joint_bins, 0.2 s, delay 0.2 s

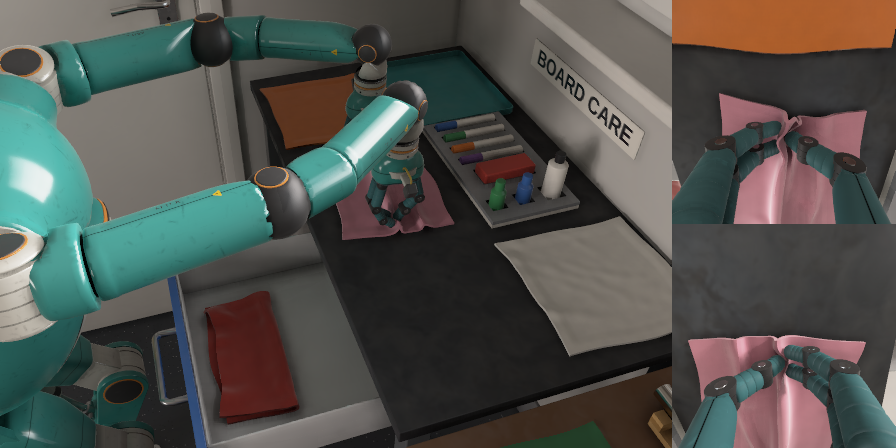R joints 120 23 -77 38 93 -90 -138, 657 -20 827, -2 0 -100, -100 3 2, 0, tips 0 -8 143, 12 8 145, -12 8 145. L joints 111 43 -68 51 -94 93 30, 674 173 829, -1 0 -100, 100 -4 -1, 3, tips 0 10 143, 12 -10 145, -12 -10 145. Torso joints 356. Base. Camera 305 -833 1622, 21 70 -68, 96 -29 -1

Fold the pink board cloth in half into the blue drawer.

131 129 130 127 128 124 129 0 128 128 128 128 128 128 128 127 127 132 130 129 129 129 132 129 0 128 128 128 128 129 128 128 128 128 128 128 128 128
